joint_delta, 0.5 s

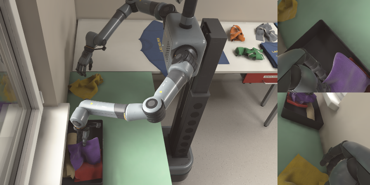R joints 59 64 -80 101 85 -31 -10, 585 -149 925, 0 1 -100, 55 84 1, 50, tips 17 13 123, 27 80 125, 6 80 124, -16 80 121. L joints 48 65 -63 82 89 -66 -68, 574 383 900, 4 45 -89, -1 89 45, 0, tips 16 -38 124, 24 -54 125, 6 -54 126, -13 -48 122. Torso joints 756. Base. Camera 455 1204 2133, -11 -69 -72, -99 8 8

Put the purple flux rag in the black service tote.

R501501501501501499500499t500500500i500500500m500500500r500500500 L510471464509467524547500t505465483i499519491m500512494r500500500 T499 B500500500
